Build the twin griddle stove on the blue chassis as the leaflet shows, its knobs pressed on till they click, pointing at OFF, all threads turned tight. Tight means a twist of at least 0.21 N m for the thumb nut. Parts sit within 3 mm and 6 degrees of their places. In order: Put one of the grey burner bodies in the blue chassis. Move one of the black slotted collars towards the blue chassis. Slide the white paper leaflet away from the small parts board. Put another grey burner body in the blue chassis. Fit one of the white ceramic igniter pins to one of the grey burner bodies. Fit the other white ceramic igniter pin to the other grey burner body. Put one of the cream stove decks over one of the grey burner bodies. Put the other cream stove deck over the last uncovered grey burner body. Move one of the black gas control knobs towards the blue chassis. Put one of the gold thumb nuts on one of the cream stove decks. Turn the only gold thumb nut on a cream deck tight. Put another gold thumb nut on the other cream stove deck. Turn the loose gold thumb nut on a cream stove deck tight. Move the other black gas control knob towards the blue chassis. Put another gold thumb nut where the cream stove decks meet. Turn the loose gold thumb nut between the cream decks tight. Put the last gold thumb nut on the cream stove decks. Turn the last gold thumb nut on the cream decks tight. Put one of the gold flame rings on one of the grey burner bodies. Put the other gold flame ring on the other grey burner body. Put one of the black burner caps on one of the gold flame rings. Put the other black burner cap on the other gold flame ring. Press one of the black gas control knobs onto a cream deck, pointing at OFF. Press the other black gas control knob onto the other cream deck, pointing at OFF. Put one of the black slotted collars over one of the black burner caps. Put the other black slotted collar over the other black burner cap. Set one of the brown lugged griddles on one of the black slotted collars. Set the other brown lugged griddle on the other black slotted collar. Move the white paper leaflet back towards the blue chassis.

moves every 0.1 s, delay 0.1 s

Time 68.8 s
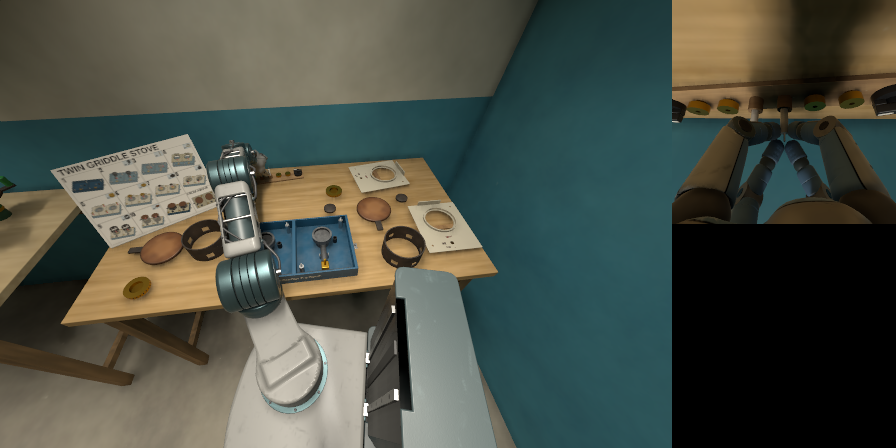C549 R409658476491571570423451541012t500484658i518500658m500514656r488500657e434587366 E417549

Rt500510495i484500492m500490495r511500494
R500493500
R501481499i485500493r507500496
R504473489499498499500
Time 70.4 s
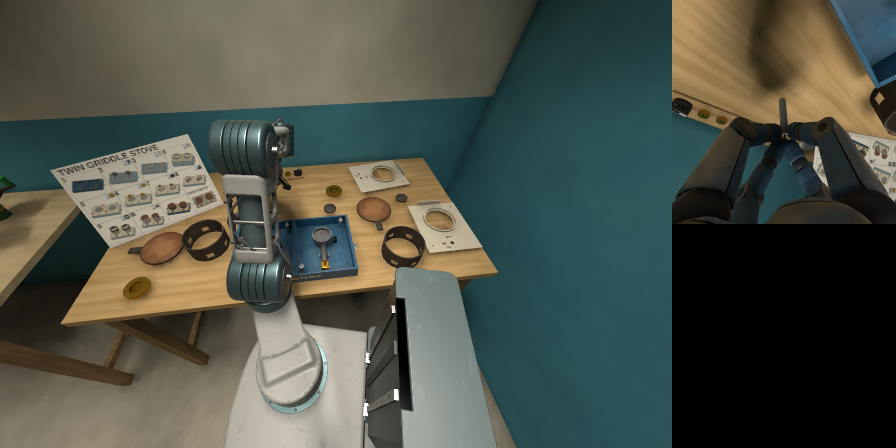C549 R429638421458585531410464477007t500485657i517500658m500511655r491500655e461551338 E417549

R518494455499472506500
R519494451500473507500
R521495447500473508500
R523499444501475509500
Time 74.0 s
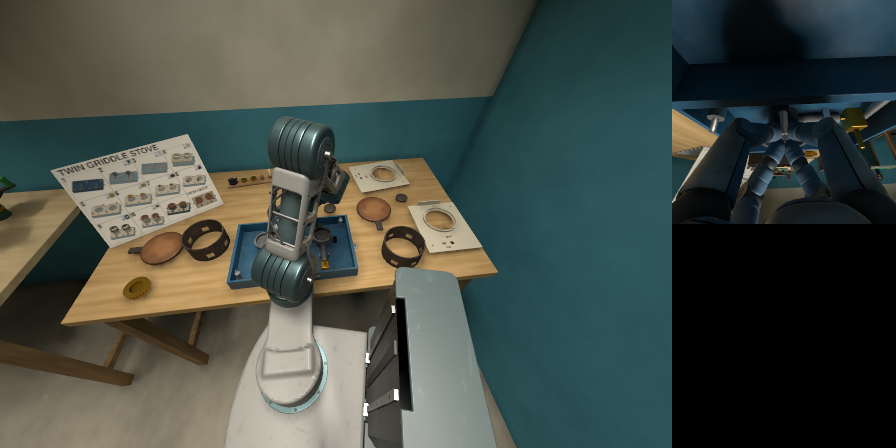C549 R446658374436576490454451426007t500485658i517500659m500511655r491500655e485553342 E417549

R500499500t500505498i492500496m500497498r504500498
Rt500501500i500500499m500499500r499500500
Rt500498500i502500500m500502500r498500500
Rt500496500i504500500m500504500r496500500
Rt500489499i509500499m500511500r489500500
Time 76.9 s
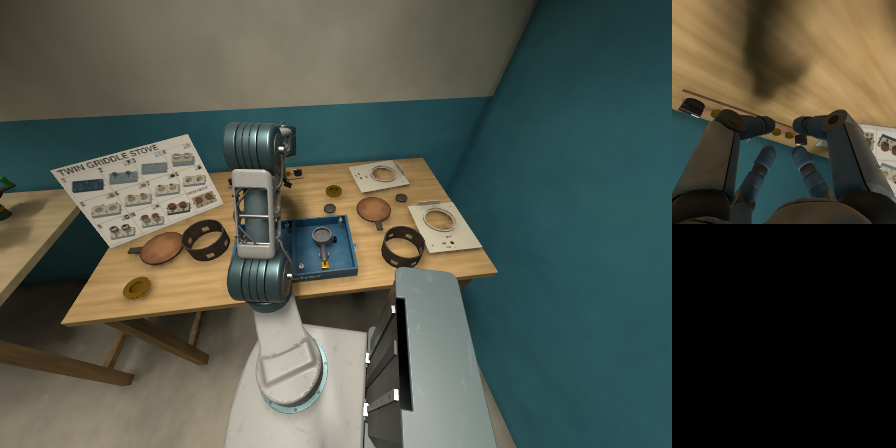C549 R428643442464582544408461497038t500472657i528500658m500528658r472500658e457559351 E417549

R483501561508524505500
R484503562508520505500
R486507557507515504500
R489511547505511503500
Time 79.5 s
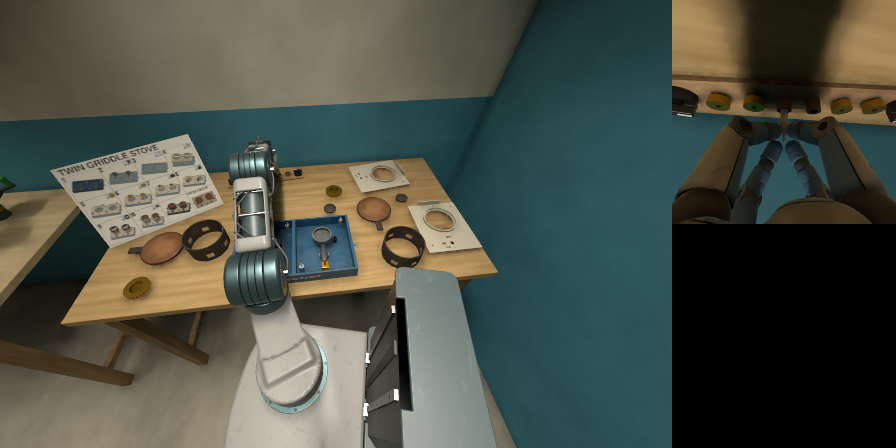C549 R419658478479571567417450527014t500482658i518500658m500515657r484500657e446585369 E417549

Ri489500494
Rt500506497
hold
R501493499
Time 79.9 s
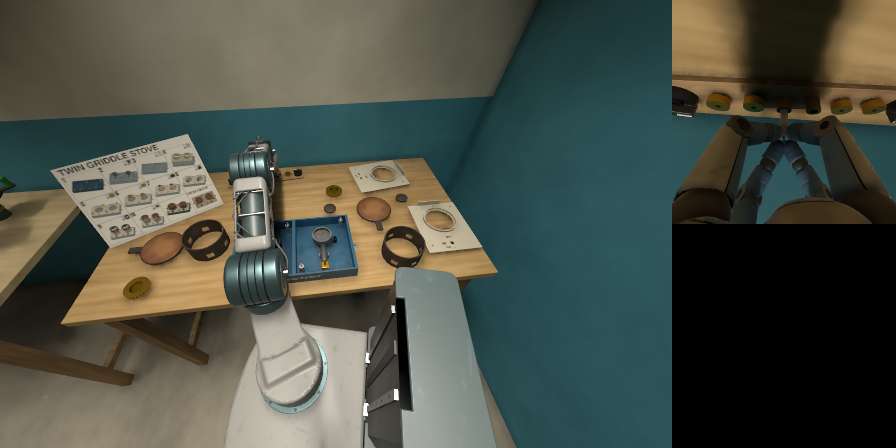C549 R418658478479571567417450527008t500484656i517500656m500511654r489500654e446585369 E417549

R501481498
R508473490499497499500
R520472475497494498500
R533475462496492497500
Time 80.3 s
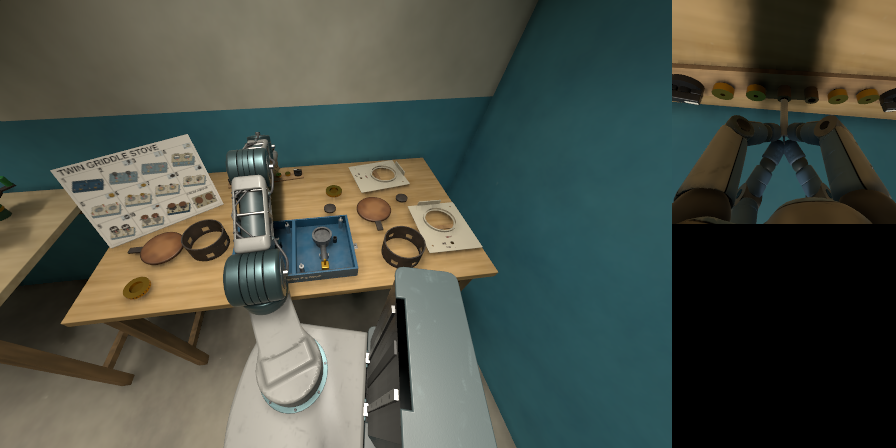C549 R421650475478572566416451525008t500484656i517500656m500511654r489500654e449576365 E417549

R539480453496489497500
R541486449495485497500
R543489448494483496500
R544490448493480496500
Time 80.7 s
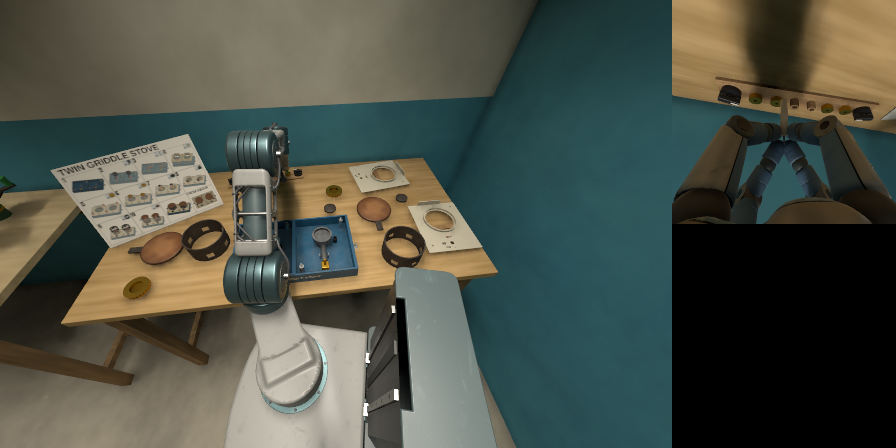C549 R436642456471576557411456513008t500484656i517500656m500511654r489500654e461561353 E417549

R543490448493476497500
R544490449494473498500
R543491450495472499500
R541491451496471500500
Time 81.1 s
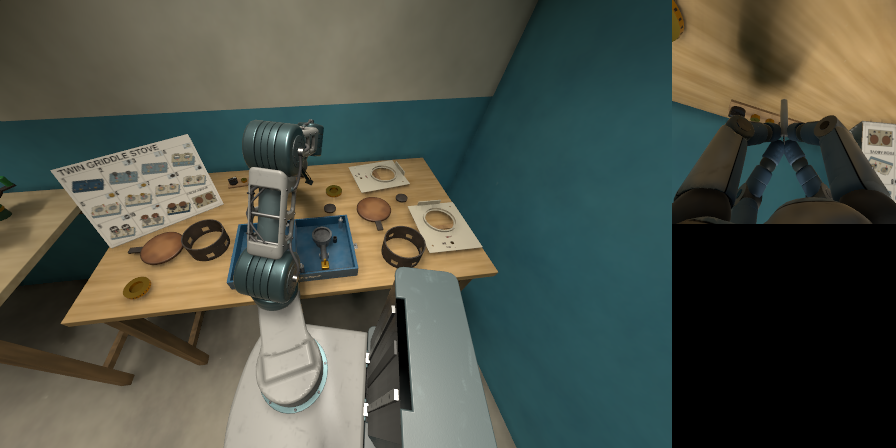C549 R452639437460581542409461489008t500484656i517500656m500511654r489500654e473556347 E417549

R541491452496471502500
R543492451497471504500
R544492449499472506500
R544492448500474507500
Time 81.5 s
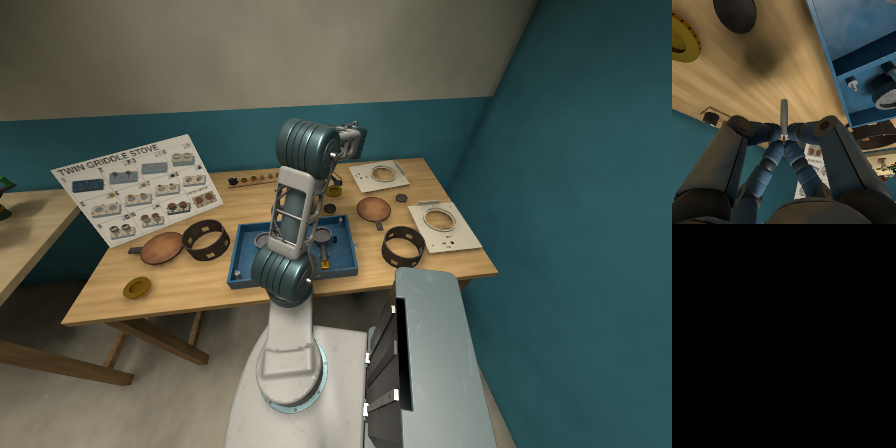C549 R471635414445582517423458452008t500484656i517500656m500511654r489500654e494556344 E417549

R544494447500477507500
R543501448500480507500e551505492
R541512450501483507500e548504489
R536524456501486506500e538507492
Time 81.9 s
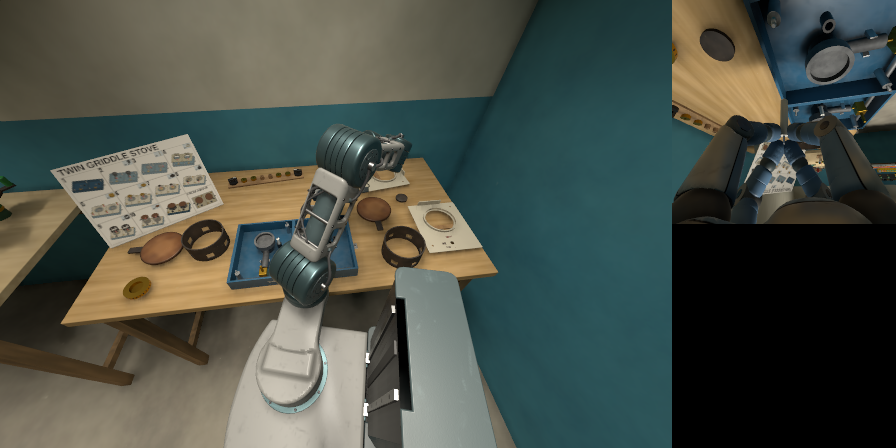C549 R488633392435576500445453431008t500484656i517500656m500511654r489500654e513557341 E418549

R524535469500489505500
R513539482500492503500
R507534492500495502500
R502522497
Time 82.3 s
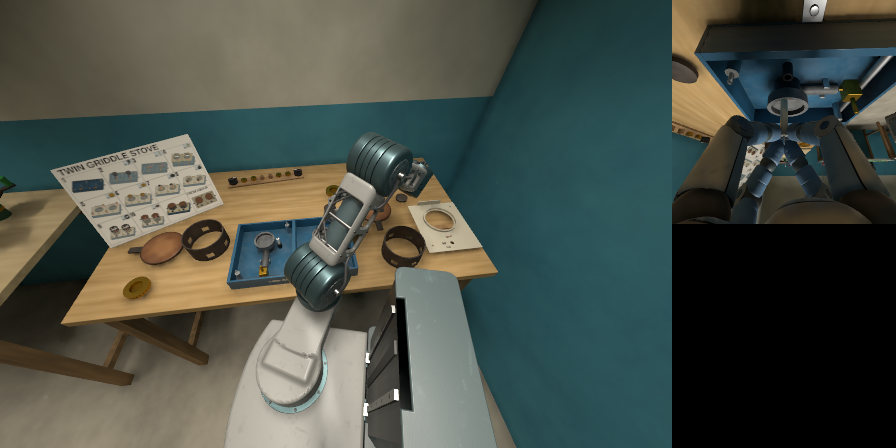C549 R497647381430571491458450424008t500484656i517500656m500511654r489500654e522562342 E417549

R500510499
hold
hold
hold
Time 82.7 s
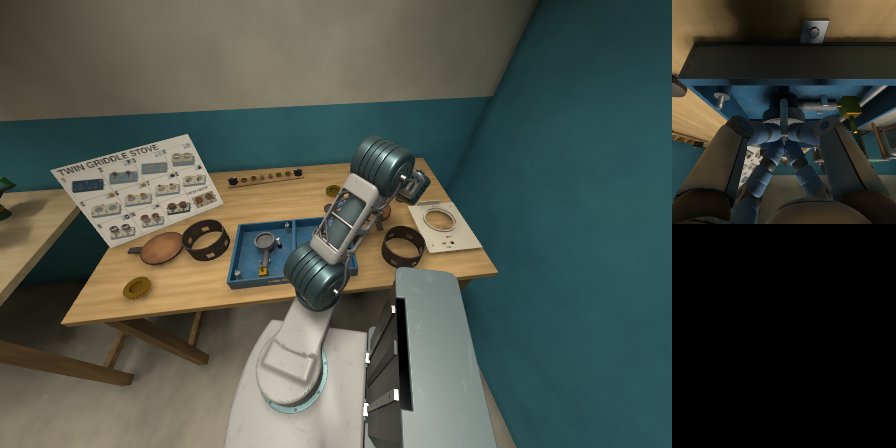C549 R497651380430571491459450423008t500484656i517500656m500511654r489500654e522563343 E417549

R500500500500500499500
R498500500501502497500
R497501500501503494500
R498503500
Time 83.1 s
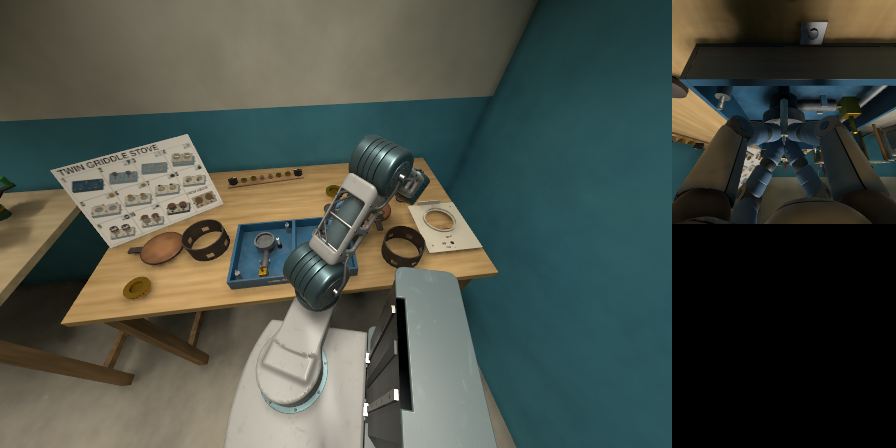C549 R497651380432572492458451424008t500484656i517500656m500511654r489500654e520562342 E417549

R499504500500501498500
R501505500
R500505500
R499505500
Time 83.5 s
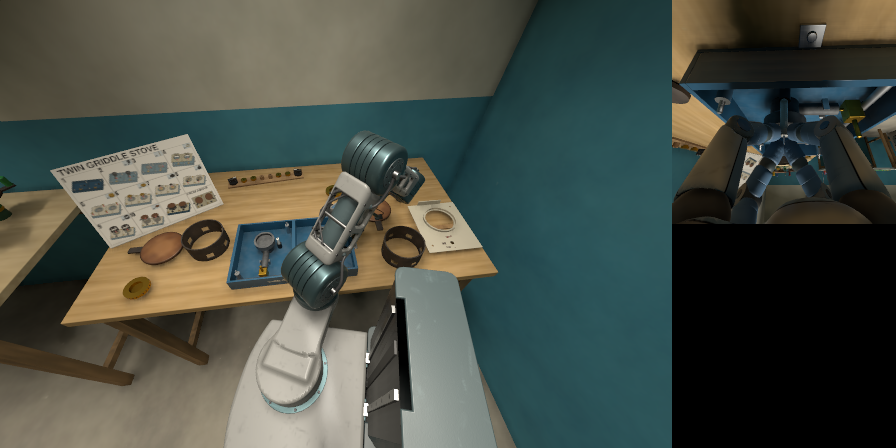C549 R497653380434575493454453424008t500484656i517500656m500511654r489500654e518560341 E417549

R500499500
hold
hold
hold
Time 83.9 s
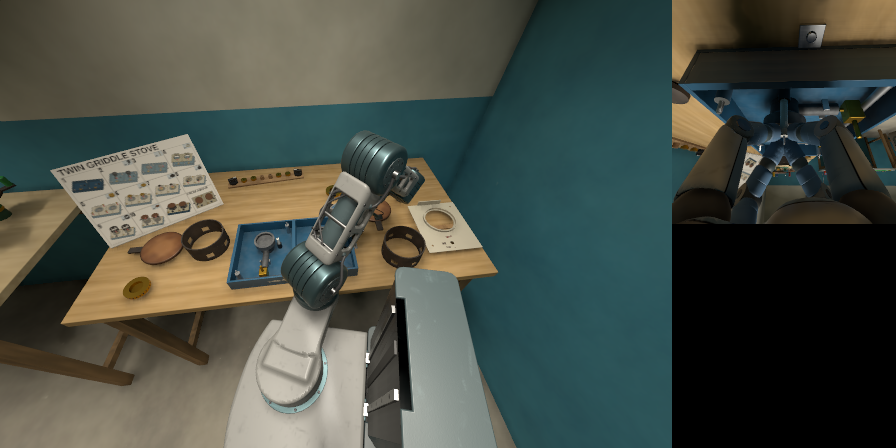C549 R497653380435575493454454424008t500484656i517500656m500511654r489500654e518560341 E417549

hold
hold
R500498500
R500497500
R500497500500500499500
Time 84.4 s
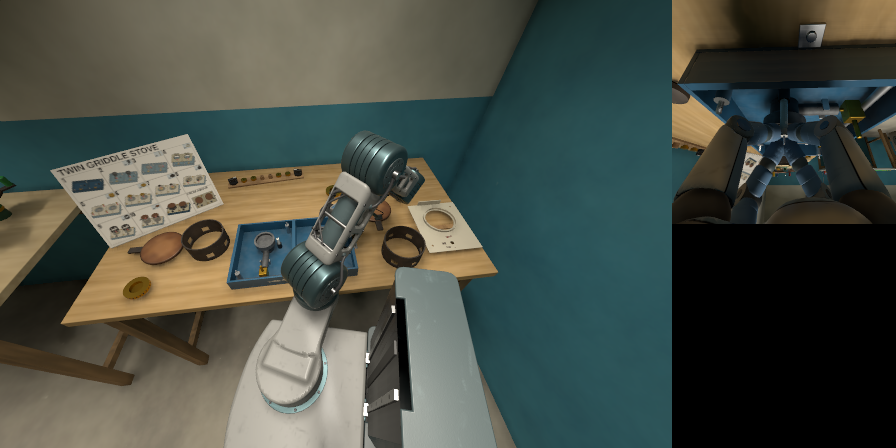C549 R497653380435575493454454424008t500484656i517500656m500511654r489500654e518559341 E417549

R499499500499500498500
hold
R499500500
hold
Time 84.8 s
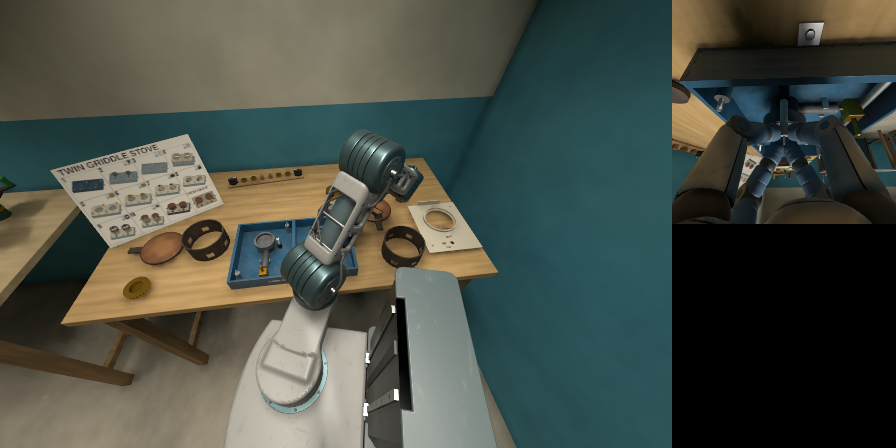C549 R497652380436576493453454425008t500484656i517500656m500511654r489500654e516559341 E417549

hold
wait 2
R500501499
R499503499
R499505500
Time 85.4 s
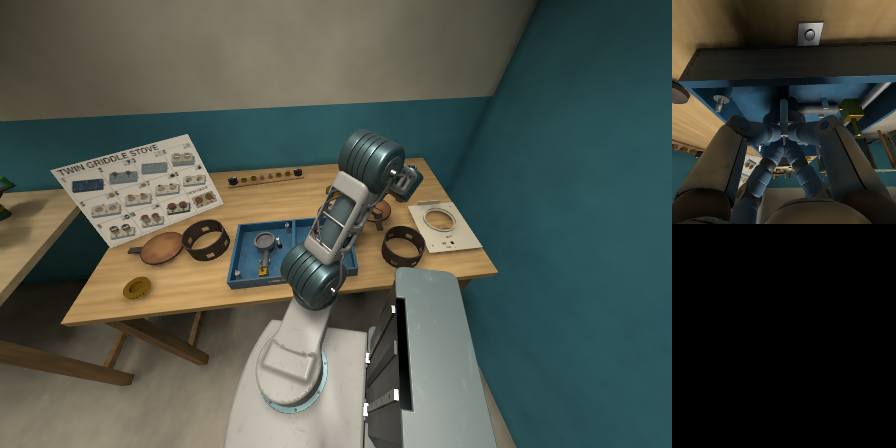C549 R497653380436576493453454425008t500484656i517500656m500511654r489500654e516559341 E417549

R500506500
R500506500
R500505500
R500505500
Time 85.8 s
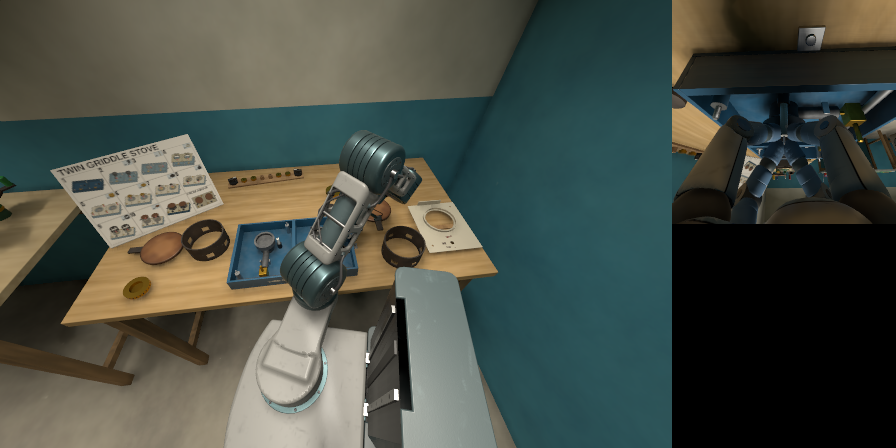C549 R497655380436576493453454425008t500484656i517500656m500511654r489500654e517560342 E417549

R500505500
R500506500
R500506500
R500505500
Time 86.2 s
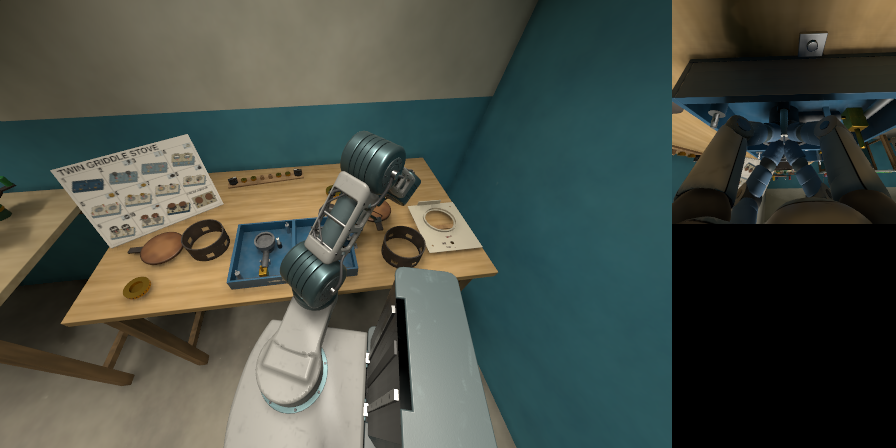C549 R497658380436576493453454425008t500484656i517500656m500511654r489500654e517561343 E417549

R500505500
R499505500
R500500500
hold
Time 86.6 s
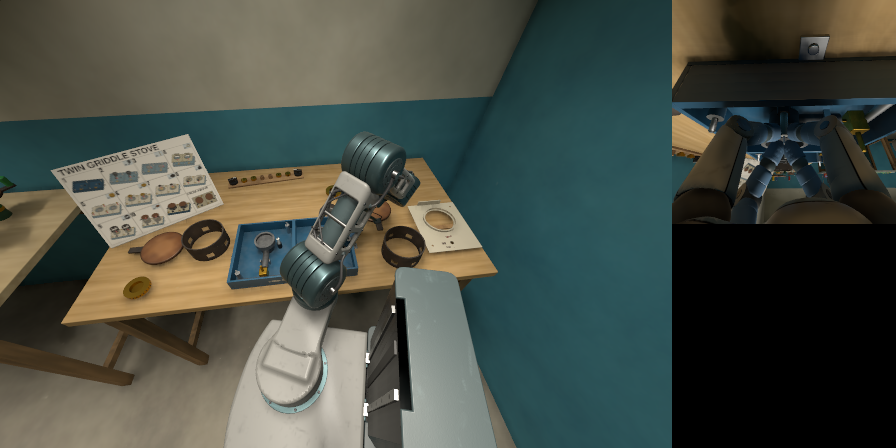C549 R497658381436576493453454425008t500484656i517500656m500511653r489500654e518561343 E417549

hold
hold
hold
hold
R499499500t500503499i494499497m500498499r502500499
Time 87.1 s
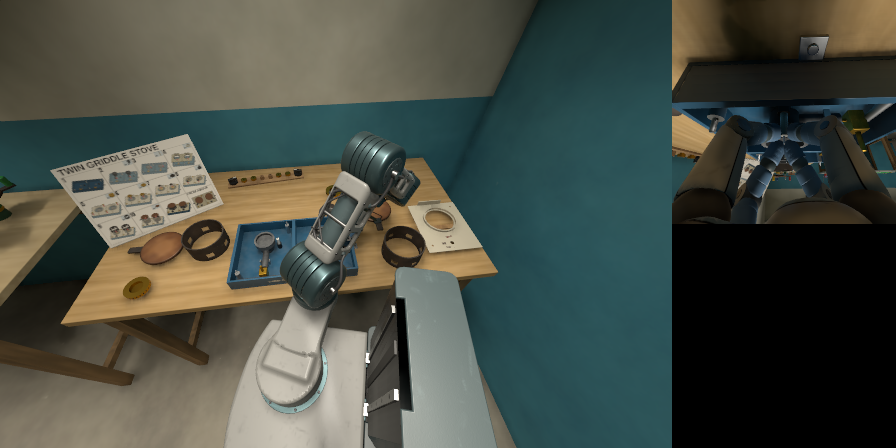C549 R497658380436576493453454425008t500484656i517500656m500511654r489500654e518561343 E417549

Rt500501500i499500500m500499500r501500500
Rt500498500i502500500m500502500r498500500
Rt500496500i504500500m500504500r496500500
Rt500493500i506500500m500508501r492500501
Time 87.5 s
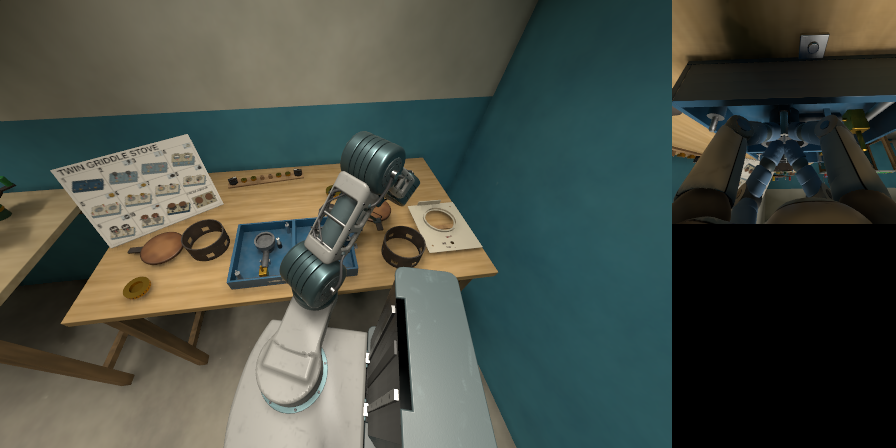C549 R496658380436576493453454425010t500482657i519500657m500512654r488500654e517561343 E417549

Rt500492500i507500500m500510502r490500502
Rt500495501m500510503r491500503
Ri502500500m500507502r493500502
hold
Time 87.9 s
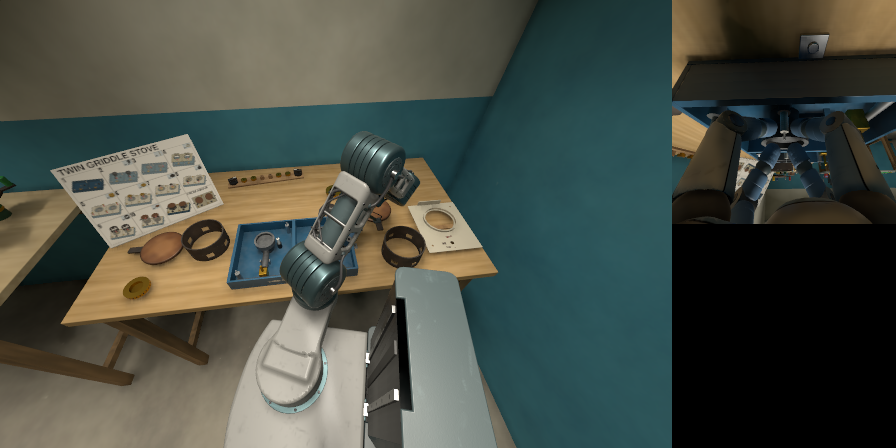C549 R496658380436576493453454425029t500474657i526500657m500522656r478500656e517561343 E417549

Rt500488500i512500500m500515501r485500501
R500499499t500476500i524500501m500526501r474500501
R500492499t500467500i534500500m500535500r465500500
R500480500t500463500i538500500m500538500r462500500
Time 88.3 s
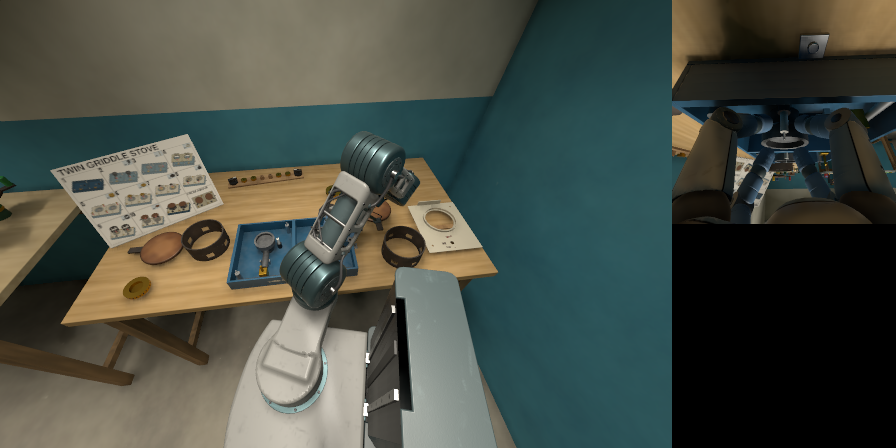C549 R496658380436576493453454425065t500457658i541500658m500541658r459500658e517560342 E417549

R495471499t500464499i540500499m500539499r461500499
R484467495500501498500t500468499i536500499m500536499r464500499
R467471490500501496500t500481500r476500499
R450479485499501494500t500490500m500512499r488500499
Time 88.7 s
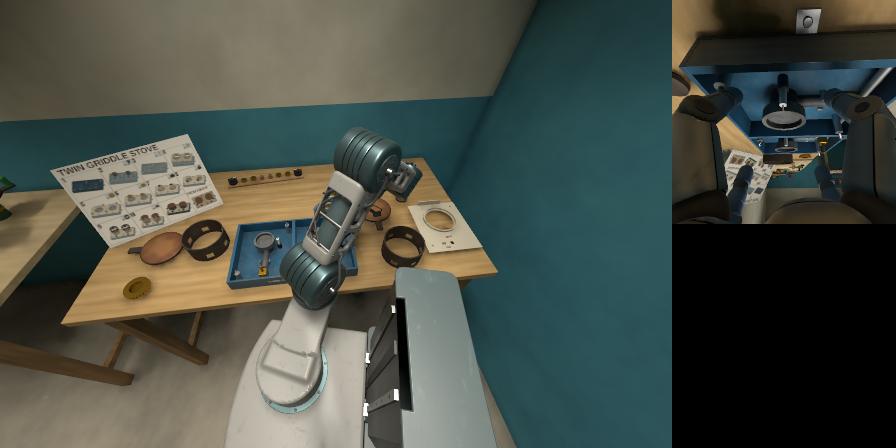C549 R492646379438578494451455425155t500412658i587500658m500586658r413500658e507553335 E417549

R440489482499502492500t500497500
R436495482499503489500
R435498481499503487500
R436500481499503485500
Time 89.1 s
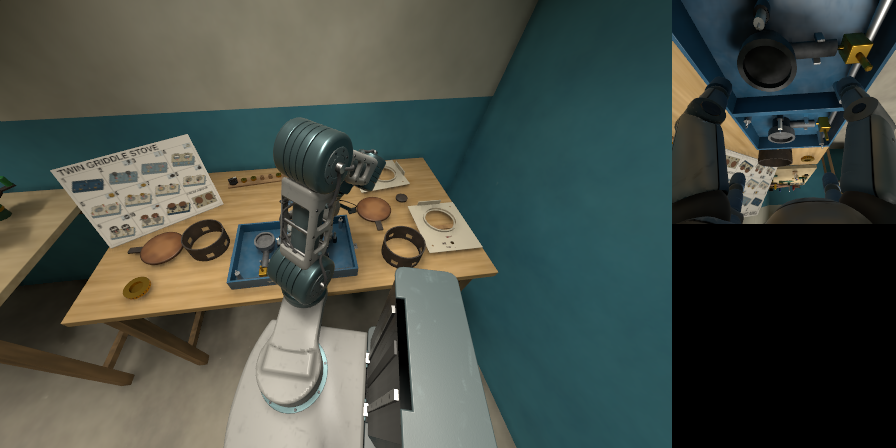C549 R468642372449586495443462428160t500407658i594500657m500593657r406500657e481545321 E417549

R436501480499504483500
R436500479500505482500
R437500476500505483500
R439501474501504484500
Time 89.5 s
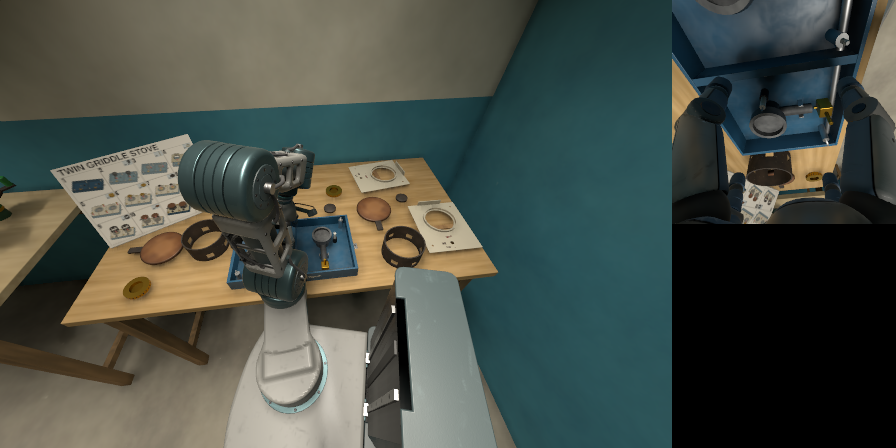C549 R442642363471596497430477432160t500407658i594500657m500593657r406500657e461545302 E417549

R440501470501504485500
R442501466501504486500
R446501463501503489500
R451501461501502492500
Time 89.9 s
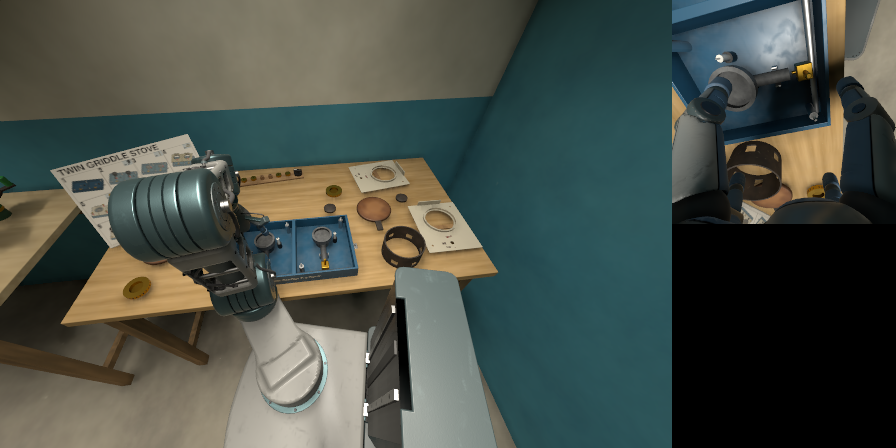C549 R418643350491600500423493437160t500407658i594500657m500593657r406500657e451546292 E417549

R458501463500501494500
R467501468500501496500
R478501479500501497500
R491500490500500499500
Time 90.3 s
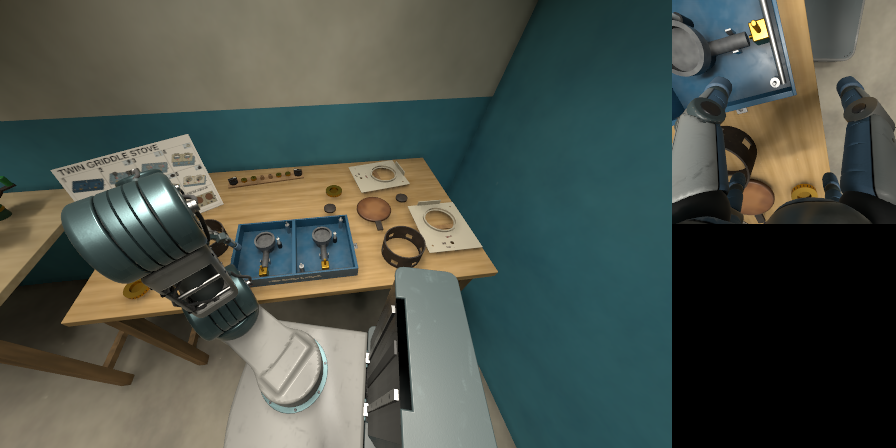C549 R402643336500600501421500439160t500407658i594500657m500593657r406500657e446545288 E417549

hold
R500500500
hold
hold
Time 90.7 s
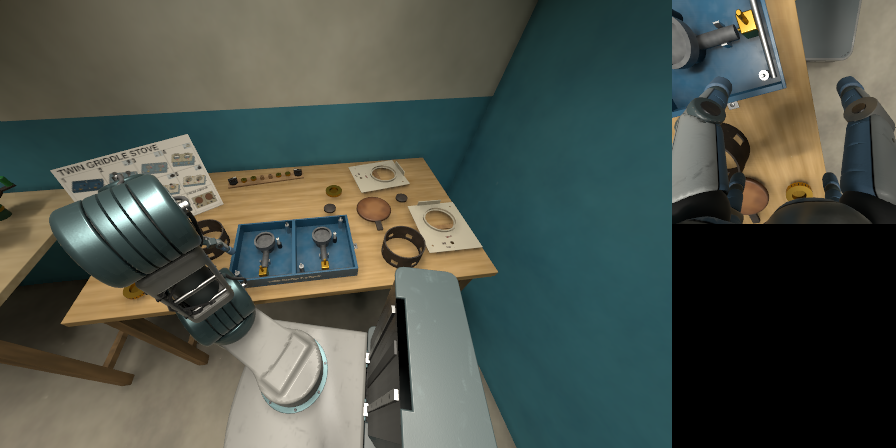C549 R400643334500600501421501439160t500407658i594500657m500593657r406500657e445545288 E417549

B495500495
B486500487
B476501475
R503499501 B467501465
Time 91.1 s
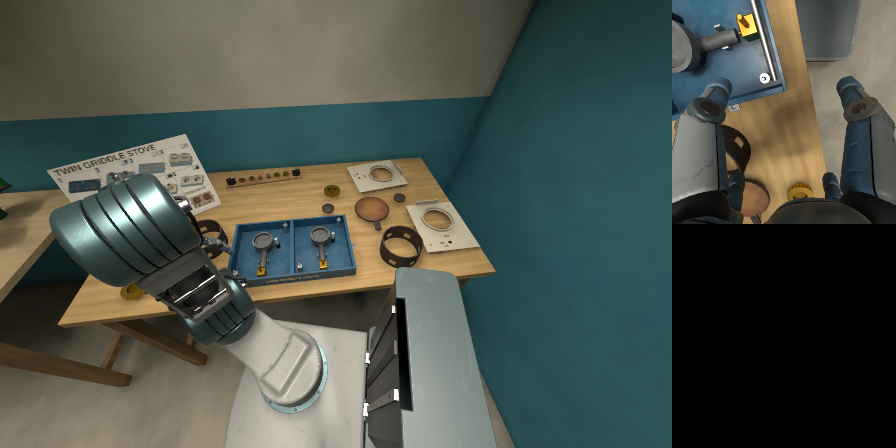C549 R401644334500600501421501439160t500407658i594500657m500593657r406500657e446545288 E418549

B459502457
B451502451
B444503445
B439504440
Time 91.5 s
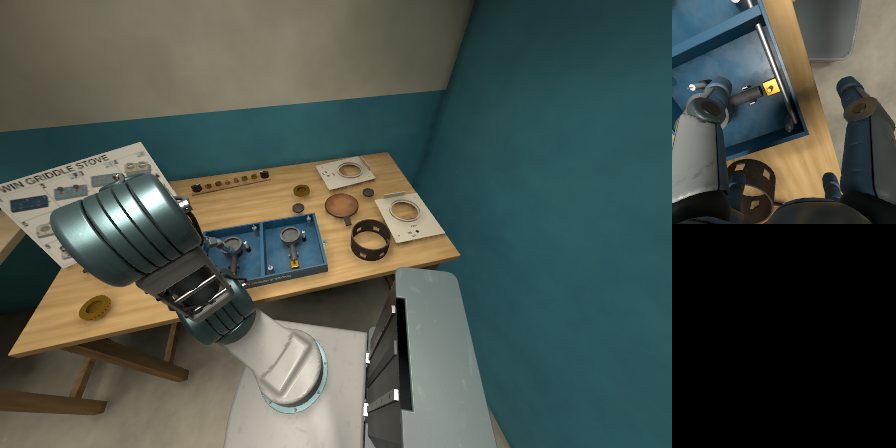C549 R401643334500600501421501439160t500407658i594500657m500593657r406500657e449545289 E418549

B436504436
B433505436
B432505435
B433505436
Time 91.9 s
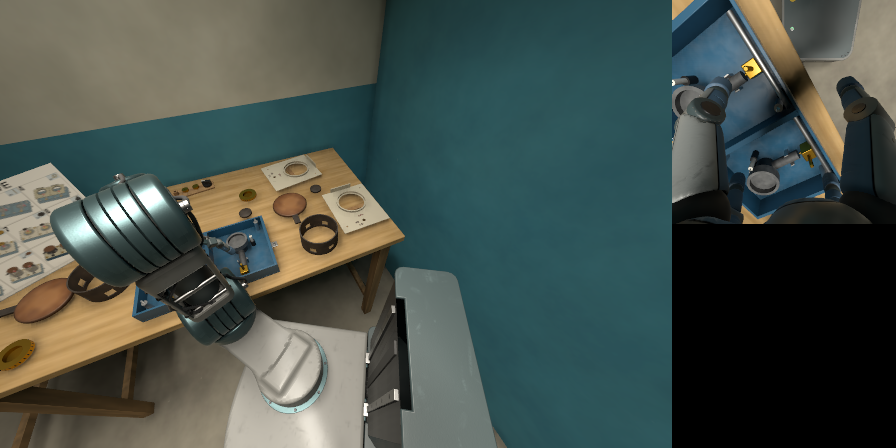C549 R401643334500600501421500439160t500407658i594500657m500593657r406500657e450545289 E417549

R500500500 B435504440
B438504443
B443504447
B449503452
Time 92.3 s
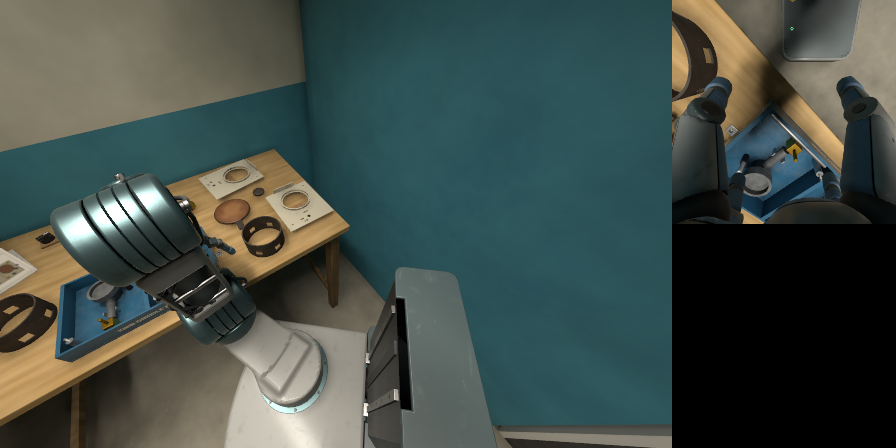C549 R401643334500600501421500439160t500407658i594500657m500593657r406500657e449545289 E417549

B456502461
R499500499 B465502468
B474501476
B483501486
